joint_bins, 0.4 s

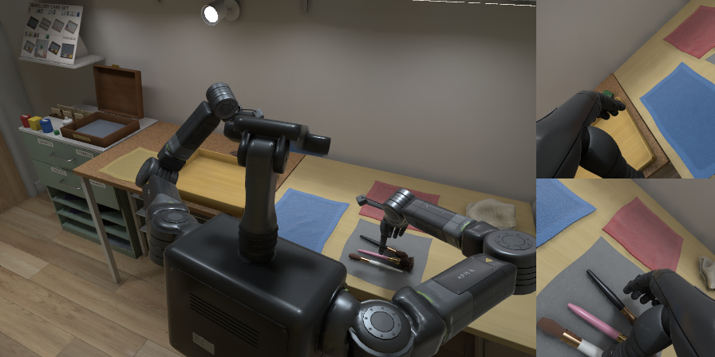R joints 103 32 -106 93 66 -58 63, 583 -101 816, -11 3 -99, 98 15 -10, 82, tips 15 -2 125, 21 96 126, 4 95 126, -13 95 122, -27 93 108. L joints 82 55 -29 113 69 -112 38, 472 313 1064, 0 0 -100, -100 0 0, 96, tips 15 12 123, 21 -106 124, 4 -106 125, -13 -107 122, -28 -104 102. Torso joints 198. Base. Camera -337 -272 1602, 71 46 -54, 54 -84 -1

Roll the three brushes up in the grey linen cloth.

127 115 132 106 152 120 118 255 128 125 127 128 132 127 128 132 128 128 132 128 127 132 126 128 128 128 128 128 128 128 255 128 128 128 128 128 128 128 128 128 128 128 128 128 128 128 128 128 128 128
